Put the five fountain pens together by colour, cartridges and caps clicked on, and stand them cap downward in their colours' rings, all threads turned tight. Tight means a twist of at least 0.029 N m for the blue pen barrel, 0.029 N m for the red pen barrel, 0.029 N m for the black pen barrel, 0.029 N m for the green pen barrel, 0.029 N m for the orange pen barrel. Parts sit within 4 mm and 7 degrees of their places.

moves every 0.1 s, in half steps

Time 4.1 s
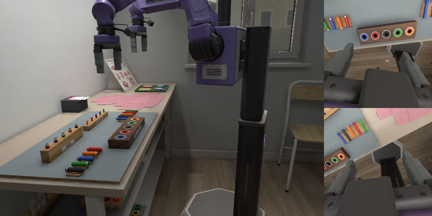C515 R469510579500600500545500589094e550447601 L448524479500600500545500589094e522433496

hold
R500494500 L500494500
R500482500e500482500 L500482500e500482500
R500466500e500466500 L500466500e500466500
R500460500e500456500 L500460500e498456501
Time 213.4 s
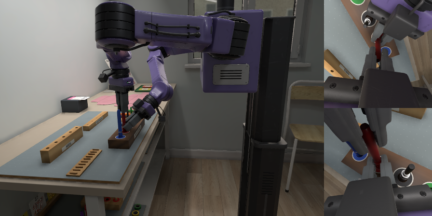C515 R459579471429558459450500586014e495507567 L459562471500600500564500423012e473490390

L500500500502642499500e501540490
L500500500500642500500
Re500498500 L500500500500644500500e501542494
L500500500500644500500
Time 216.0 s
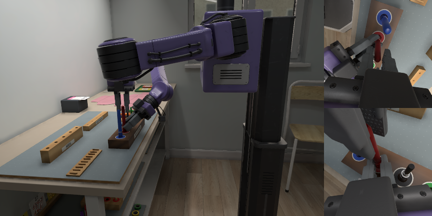C515 R459579471429558459450500586014e495507567 L460562471500600500400500496022e474507388

L500500500500366500500
L500500500500366500500e497470502
L500498500500366500500
L500500500500366500500e497466502
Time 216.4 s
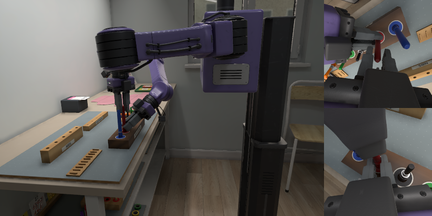C515 R459579471429558459450500586014e495507567 L460562471500600500431500428022e473501389

L500500500500364500500e497464502
L500500500500366500500e498472504
R500500500500500500500 L501498502500366500500
L500500500500366500500e499468506
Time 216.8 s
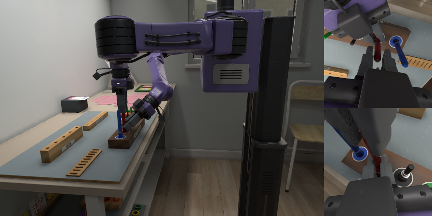C515 R459579471429558459450500586014e495507567 L459562471500600500501500400022e473495389

L500500500500364500500
L500498500500364500500e500468507
L500500500499366498500
L500500500499366498500
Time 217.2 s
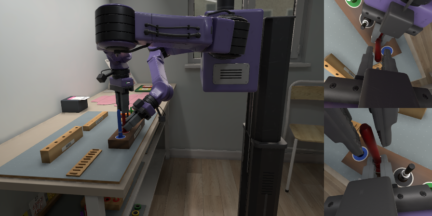C515 R459579471429557459450500586014e495507567 L460562471500600500571500430022e473490390

L500500500500366500500e502462511
L500498500500366500500
L502498499500366500500e504466509
L500498500500366500500
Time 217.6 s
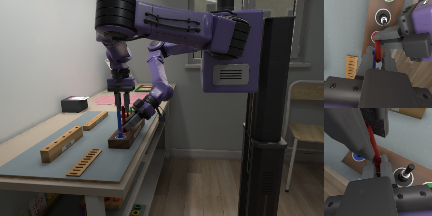C515 R459579471429557459450500586014e495507567 L460562471500600500600500499022e473483392

L500500500500366500500e504464514
L500500500500366500500
L500500500500366500500e507462517
L500500500500364500500
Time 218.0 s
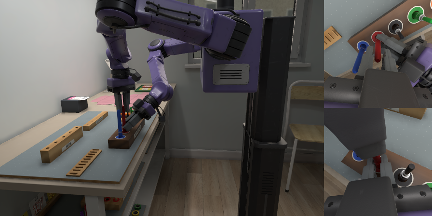C515 R459579471429557459450500586014e495507567 L459562471500600500572500569022e474476395

L503500501500364500500e509460521
L500500500500388500500
L500500500500430500500
hold
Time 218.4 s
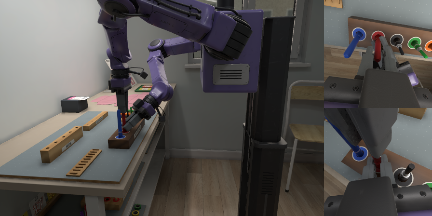C515 R459579471429557459450500586014e495507567 L460562471500600500514500599022e476470398

hold
L500498500500500500485
hold
hold
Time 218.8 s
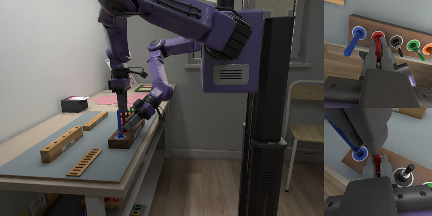C515 R459579471429557459450500586014e495507567 L460562471500600500510500599012e476470398

hold
L500500500500524500500
L500500500500564500500e494524487
L500500500500604500500
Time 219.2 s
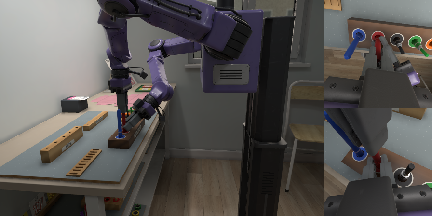C515 R459579471429557459450500586014e495507567 L460562471500600500530500596011e476471397

L500500500500626500500e490546478
L500500500500632500500
L500500500500634500500e491548479
L500500500500634500500
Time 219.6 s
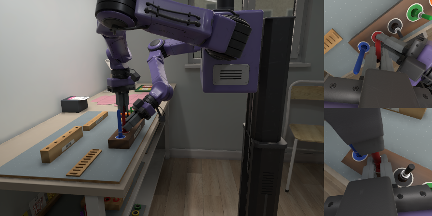C515 R459579471429557459450500586014e495507567 L460562471500600500587500549011e474478394

L500500500500634500500e495542484
L500500500500634500500
L502500499500634500500e497540488
L500500500500634500500
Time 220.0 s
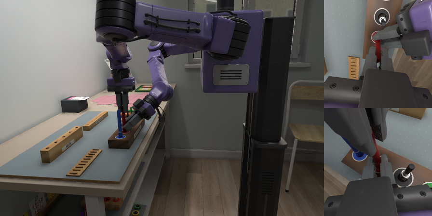C515 R459579471429557459450500586014e495507567 L460562471500600500597500474011e473484392

L500500500500634500500e497544488
L500500500500634500500
L500500500500636500500e499540491
L500500500500636500500
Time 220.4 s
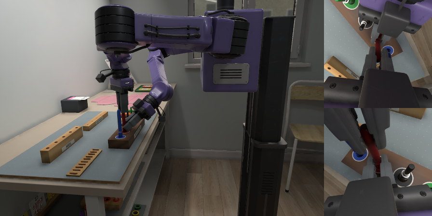C515 R459579471429557459450500586014e495507567 L460562471500600500551500414011e473491390

L500500500500634500500e500540493
L500500500502634499500
L500500500502634499500e501536494
L500500500500634500500e502538496
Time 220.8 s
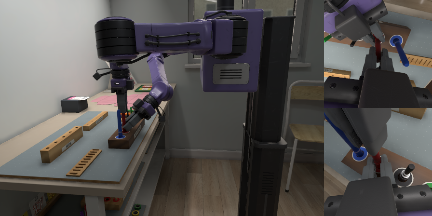C515 R459579471429558459450500586014e495507567 L459562471500600500476500403011e473497389

L500500500500634500500
L500500500500634500500
L500502500502636499500e503532498
L502500499500636500500
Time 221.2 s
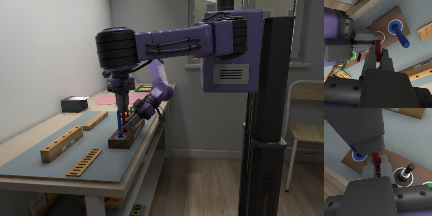C515 R459579471429557459450500587014e495507567 L460562471500600500415500447012e473502389

L500500500500636500500e504540499
L500500500500636500500
L500502500500636500500e506538501
L500502500500612500500
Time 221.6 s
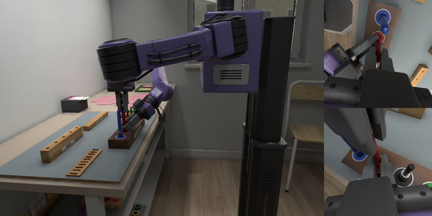C515 R459579471429558459450500587014e495507567 L459562471500600500402500521012e474508389

L500502500500570500500
L501500502500532500500
hold
hold
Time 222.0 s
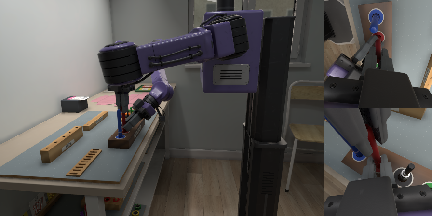C515 R459579471429557459450500587014e495507567 L460562471500600500409500542011e474510389

hold
R500500500500500500512 L500500500502500499513
hold
hold
